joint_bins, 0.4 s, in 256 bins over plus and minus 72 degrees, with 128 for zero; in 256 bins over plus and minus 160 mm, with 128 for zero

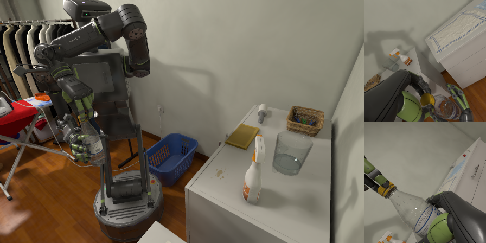R joints -10 5 -27 118 -138 9 -132, 414 39 154, 32 94 13, 93 -34 12, 96, tips 15 -12 123, 21 105 124, 4 106 125, -13 107 122, -28 105 102. L joints 130 4 -108 104 103 -98 138, 402 15 269, 0 1 -100, -65 -76 0, 22, tips 15 -29 124, 25 -64 125, 5 -67 125, -10 -43 56, -22 -42 51. Torso joints 454. Camera 1033 276 562, -86 13 -49, 17 99 -3

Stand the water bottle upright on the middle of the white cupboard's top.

123 151 133 137 139 120 135 255 128 128 128 128 128 128 128 128 128 128 128 128 128 128 128 128 128 128 128 128 128 128 18 128 128 128 128 128 128 128 128 128 128 128 128 128 128 128 128
